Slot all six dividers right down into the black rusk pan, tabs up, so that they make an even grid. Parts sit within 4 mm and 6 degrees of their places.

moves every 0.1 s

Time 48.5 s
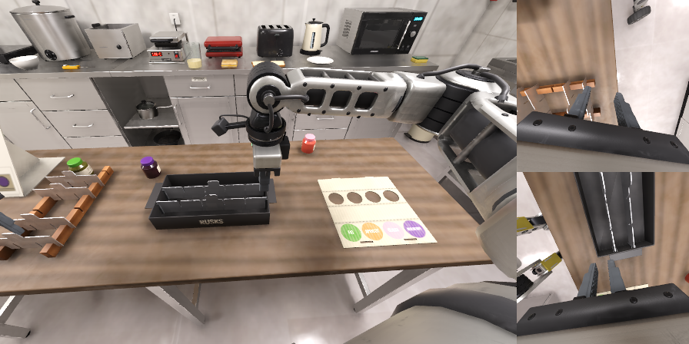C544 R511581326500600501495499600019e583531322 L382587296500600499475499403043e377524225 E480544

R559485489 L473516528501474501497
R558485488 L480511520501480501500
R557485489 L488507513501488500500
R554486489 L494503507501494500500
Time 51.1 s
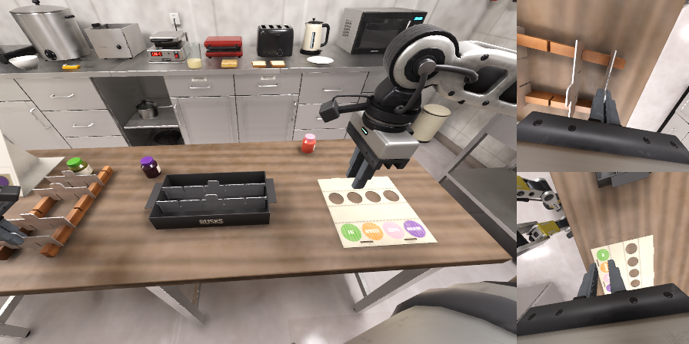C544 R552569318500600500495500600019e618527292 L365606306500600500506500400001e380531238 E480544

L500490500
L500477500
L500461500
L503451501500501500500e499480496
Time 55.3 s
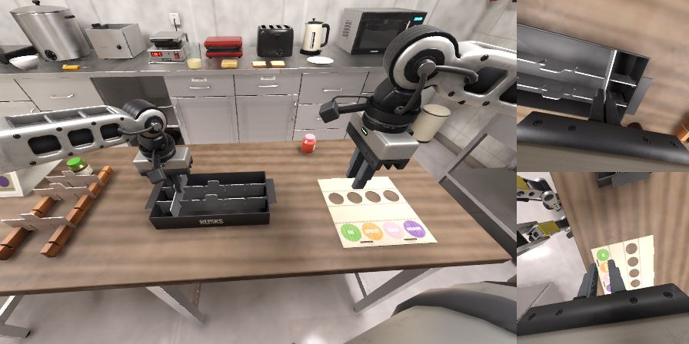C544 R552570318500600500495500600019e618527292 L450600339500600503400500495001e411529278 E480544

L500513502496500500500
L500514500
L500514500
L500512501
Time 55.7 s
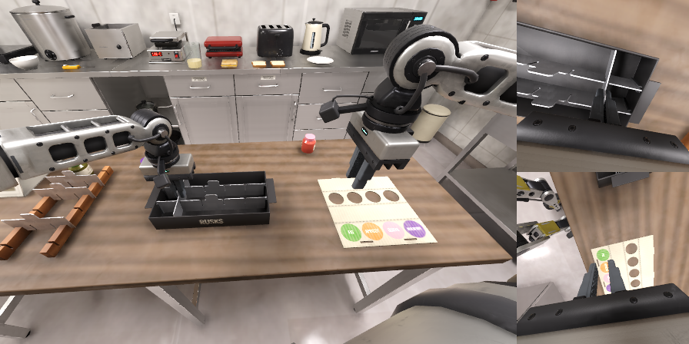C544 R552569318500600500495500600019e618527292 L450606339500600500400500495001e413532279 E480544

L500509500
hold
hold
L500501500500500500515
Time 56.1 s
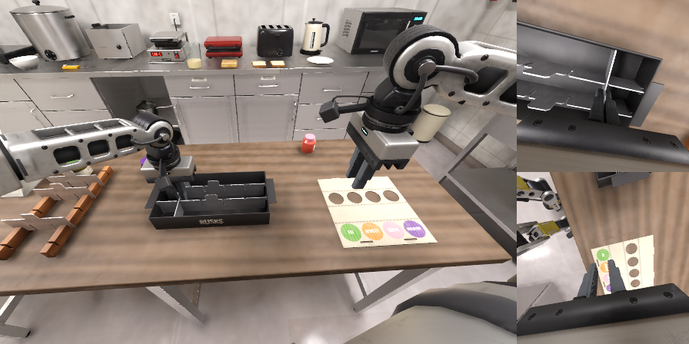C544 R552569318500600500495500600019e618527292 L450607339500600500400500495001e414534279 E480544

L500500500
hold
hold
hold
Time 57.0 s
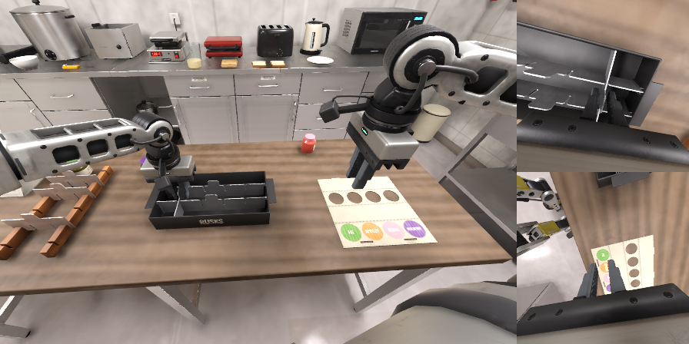C544 R552569318500600500495500600019e618527292 L450605339500600500400500495016e413533279 E480544

L493462498500496500500
L485455496499492500505
L468465492499482500500
L453482487500473500503
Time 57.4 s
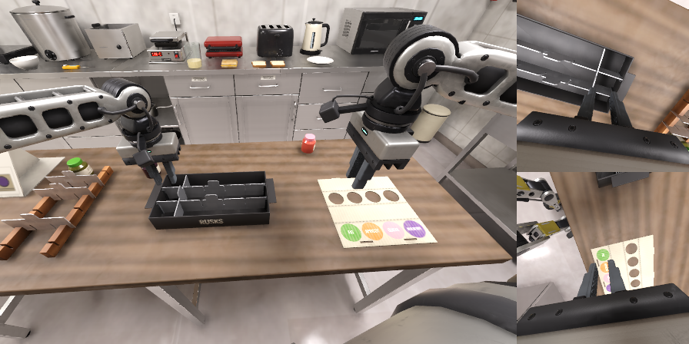C544 R552570318500600500495500600019e618527292 L442589337500600500402500480026e407524275 E480544

L445491485500468500500
L445494486500468500504
L446497486500468500500
L446500486500468500500e479498475
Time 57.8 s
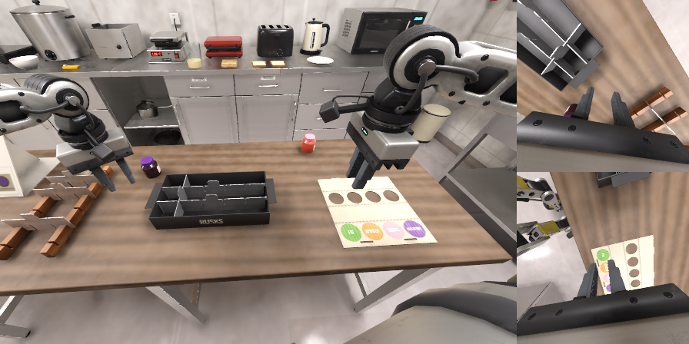C544 R552569318500600500495500600019e618527292 L419586331500600500423500437033e394523263 E480544

L445503485500468500500e482498477
L445505485500468500505
L445507486500468500500
L446508486499469500500
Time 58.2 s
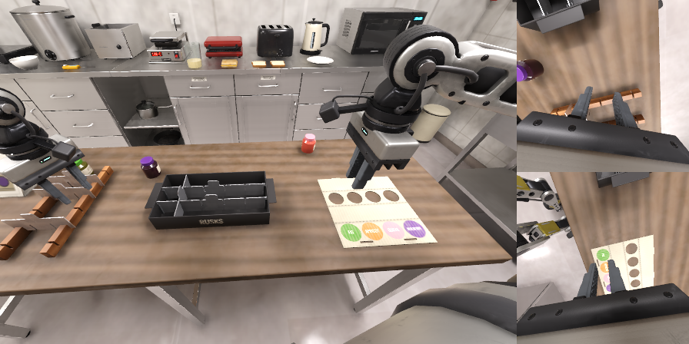C544 R552570318500600500495500600019e618527292 L394588325500600500462500408038e387523253 E480544

L450509487500471500500
L455509488500474500500
L466507491500480501500
L479504495500488501503
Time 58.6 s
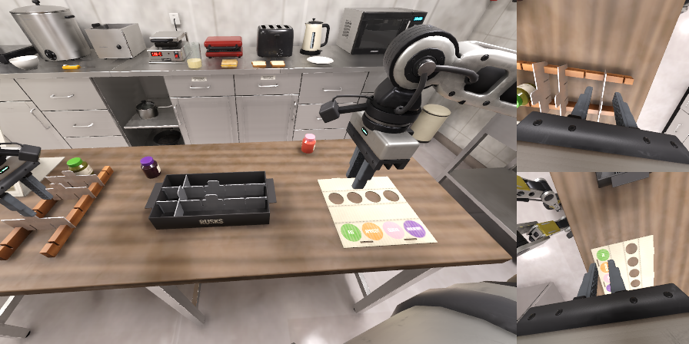C544 R552569318500600500495500600019e618527292 L377591320501600500497500400038e384526249 E480544

L490502498500494500500
L496501499
hold
L500500500500500501500
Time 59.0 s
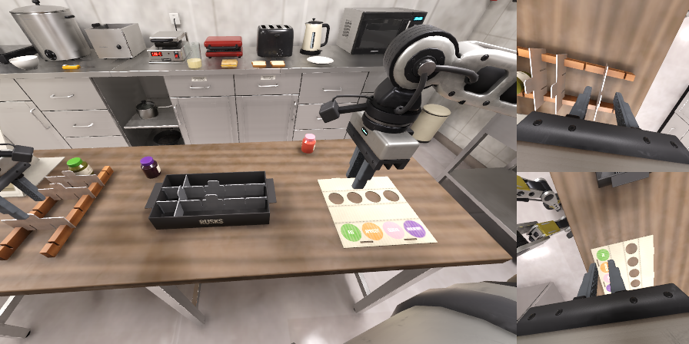C544 R552569318500600500495500600019e618527292 L372592319500600500505500400041e384526249 E480544

hold
hold
hold
L496508500500500500492
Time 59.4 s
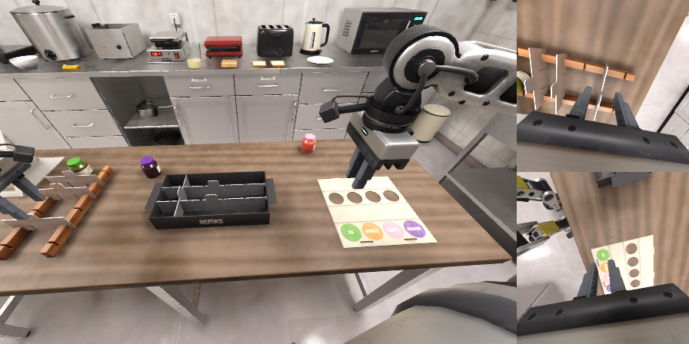C544 R552569318500600500495500600019e618527292 L372592319500600500506500400041e384526248 E480544

L491516499500500500480
L487523499
L484525499500500500493
L486523499
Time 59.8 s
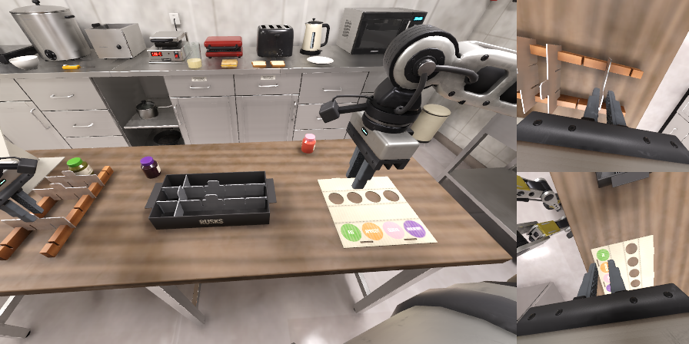C544 R552569318500600500495500600019e618527292 L367601319500600500506500400014e385531250 E480544

L490517499
L495509500
hold
hold
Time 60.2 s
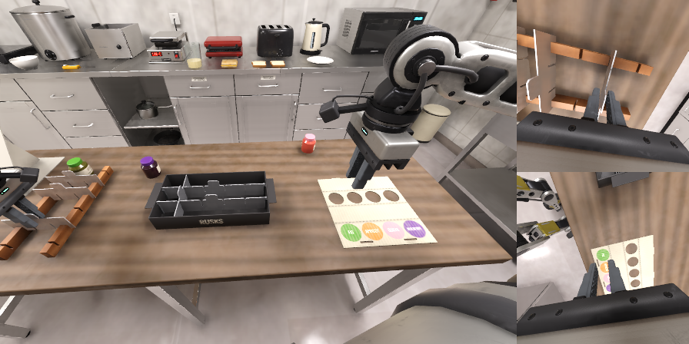C544 R552569318500600500495500600019e618527292 L364606318500600500506500400014e386534252 E480544

L500500500500500500486
hold
hold
hold
hold
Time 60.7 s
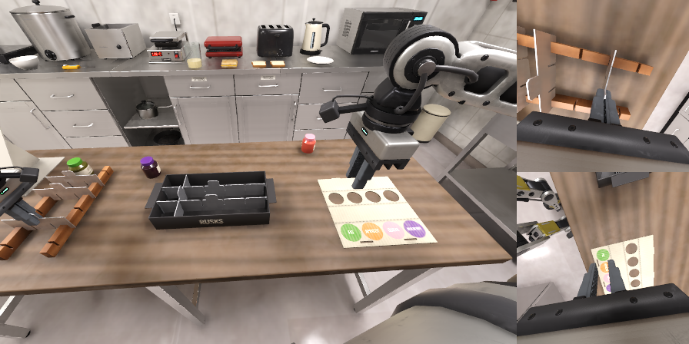C544 R552569318500600500495500600019e618527292 L364606318500600500506500400001e386534252 E480544

hold
L500491500
L500479500
L500464500
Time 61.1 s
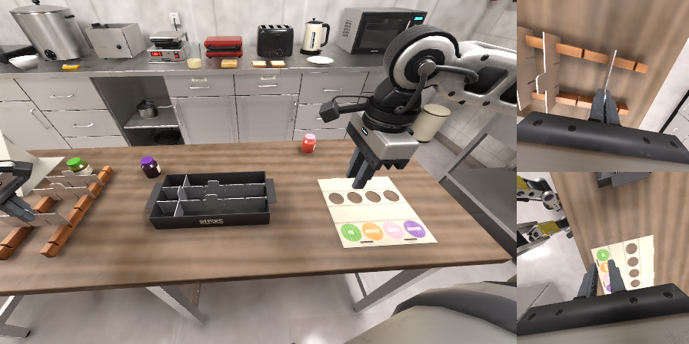C544 R552569318500600500495500600019e618527292 L364600318500600500506500400001e386532251 E480544

L501453498e496477493
L507449491500504500500e493473485
L514454482500509501500
L523471471500514502500
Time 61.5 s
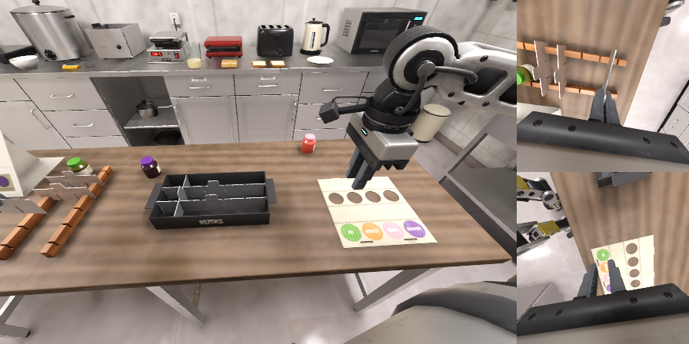C544 R552570318500600500495500600019e618527292 L369580313498600501496501400001e382521244 E480544

L530486463500519502500
L535494456500522502500
L537495454500523502500
L538496453500524502500
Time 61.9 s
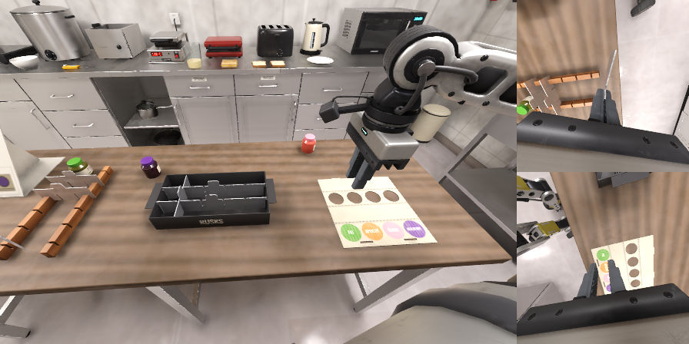C544 R552570318500600500495500600019e618527292 L384577294495600503464500407001e377521224 E480544

L539495453500524502500
L537496455501523502500
L534496459501521502500
L527497468500516501500
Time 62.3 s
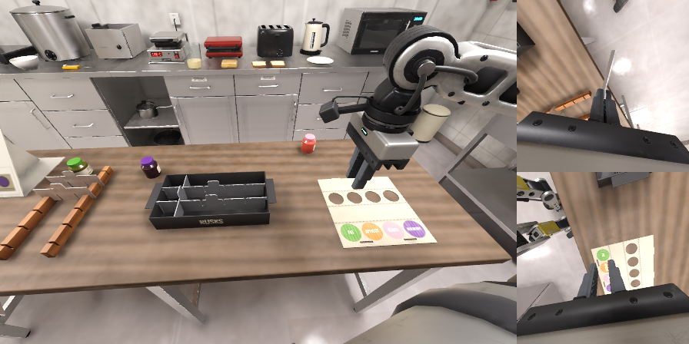C544 R552570318500600500495500600019e618527292 L399575275492599507436500423001e377525206 E480544

L518498479500511500500
L510499489500506500500
hold
hold
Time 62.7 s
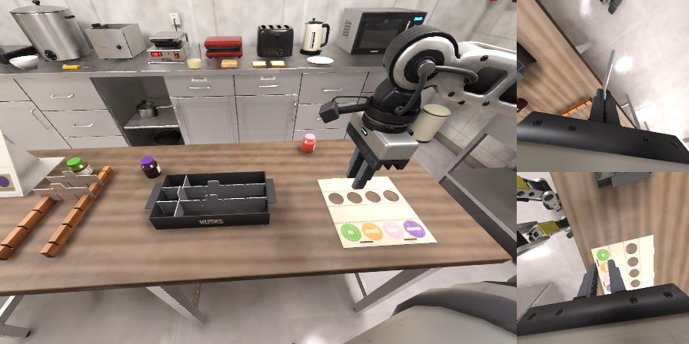C544 R552570318500600500495500600019e618527292 L402574271492599508431500428001e377526201 E480544

hold
B500500496
B500500487
B500500475
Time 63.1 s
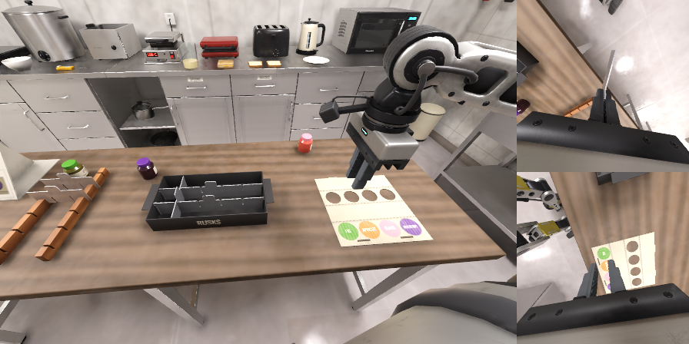C544 R552570318500600500495500600019e618527293 L403574271492599507431500428001e378526200 E480544

R501500500 B500500464
B501500453
B501500444
L500500501500501500500 B501500436
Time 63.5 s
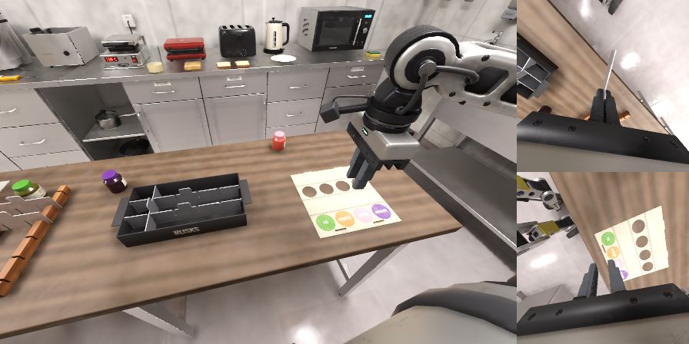C544 R553570318500600500495500600019e617527294 L403574271492599507430500428001e378526198 E480544

R501500500 L501500501 B501500430
B501500426
B501500424
B501500423
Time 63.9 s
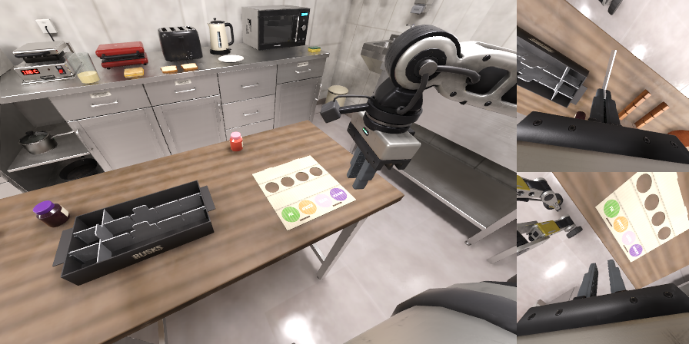C544 R553570318500600500495500600019e617527295 L403574271492599507430500429001e378526198 E480544

B501500424
B501500428
B501500433
B500500440
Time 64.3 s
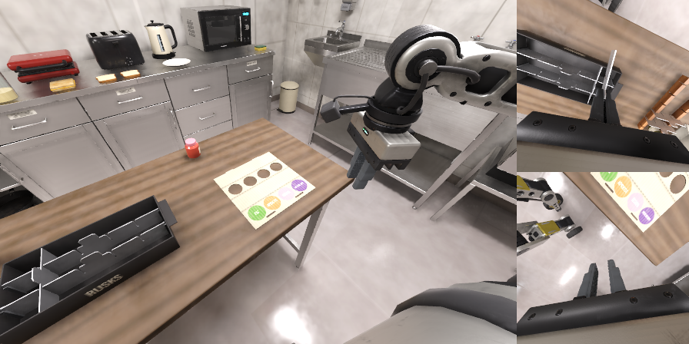C544 R553570318500600500495500600019e617527294 L403574271492599507430500429001e378526199 E480544

B500500448
B501500458
R499500500 B501500468
L499500500 B500500479
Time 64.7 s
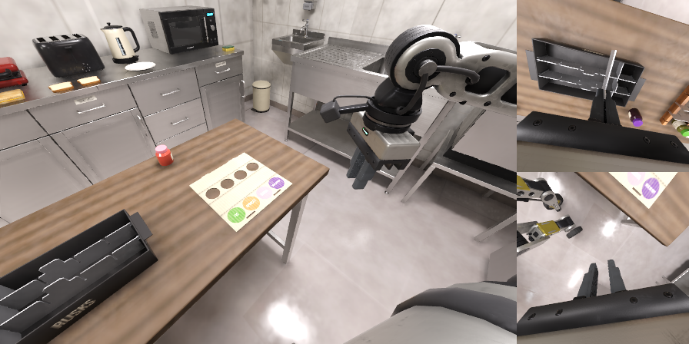C544 R553570318500600500495500600019e618527292 L403574271492599507430500429001e378526201 E480544

L499500499
R499500500 L499500498
hold
L500500500
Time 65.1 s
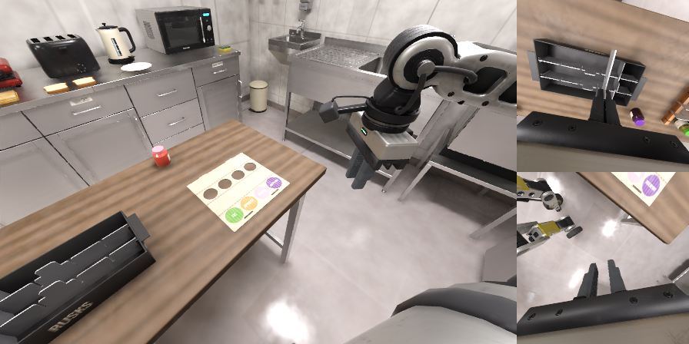C544 R552570318500600500495500600019e618527292 L402574271492599507430500429001e378526201 E480544

hold
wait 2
E506500
E525500
E555500
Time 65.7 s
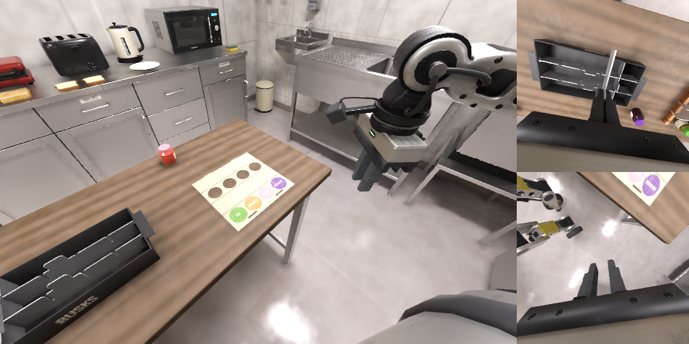C544 R555570317500600500498500600019e620527289 L404574274493599508428500431001e377526205 E482544

E588500
E617500
E637500
E647500
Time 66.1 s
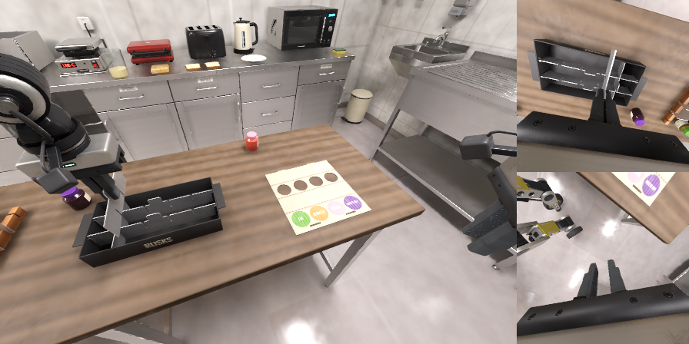C544 R591570279500600500549500587019e633527222 L439574319497599510403500477001e381526273 E512544

E644499
E629499
E604500
E570500
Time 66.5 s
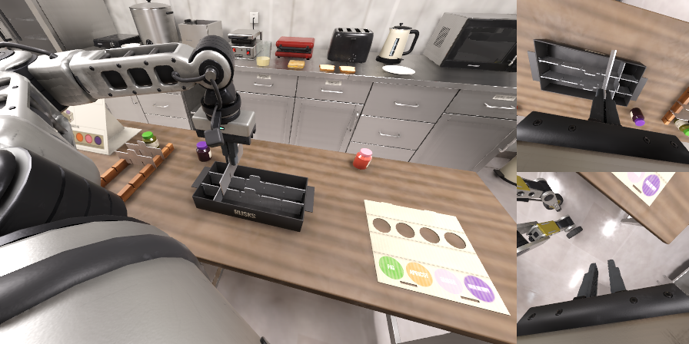C544 R603570227500600500587500549019e610527156 L494574340503599510405500530001e420526331 E543544

hold
hold
hold
hold
hold
